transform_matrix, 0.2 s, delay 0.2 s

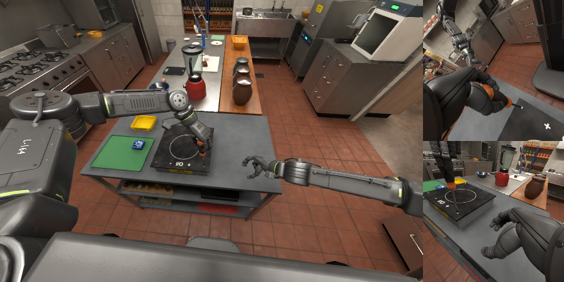R 418 -116 173, -13 51 -85, 97 25 1, 44, tips 12 11 104, 20 67 105, 5 68 105, -8 34 55, -18 33 50. L 461 82 257, 0 0 -100, 42 91 0, 24, tips 13 -19 104, 20 -55 105, 6 -58 105, -9 -36 47, -18 -35 43. Base. Head 6 52. Camera 130 7 722, 62 6 -78, 10 -99 0
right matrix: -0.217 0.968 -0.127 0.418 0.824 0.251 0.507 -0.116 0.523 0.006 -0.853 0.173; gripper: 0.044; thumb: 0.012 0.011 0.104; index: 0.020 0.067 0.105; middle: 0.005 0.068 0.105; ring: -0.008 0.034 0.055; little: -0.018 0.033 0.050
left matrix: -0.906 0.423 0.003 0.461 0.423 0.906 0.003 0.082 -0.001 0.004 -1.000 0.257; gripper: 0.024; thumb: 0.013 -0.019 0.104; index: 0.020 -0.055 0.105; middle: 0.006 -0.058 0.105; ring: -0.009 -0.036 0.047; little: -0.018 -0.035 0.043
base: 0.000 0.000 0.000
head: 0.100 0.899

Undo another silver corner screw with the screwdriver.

right matrix: -0.217 0.968 -0.127 0.418 0.825 0.251 0.507 -0.116 0.523 0.005 -0.853 0.173; index: 0.020 0.068 0.105; middle: 0.005 0.067 0.105
left matrix: -0.956 0.294 0.002 0.462 0.294 0.956 0.000 0.081 -0.002 0.000 -1.000 0.251; gripper: 0.009; thumb: 0.014 -0.039 0.099; index: 0.019 -0.048 0.103; middle: 0.005 -0.046 0.100; ring: -0.009 -0.035 0.047
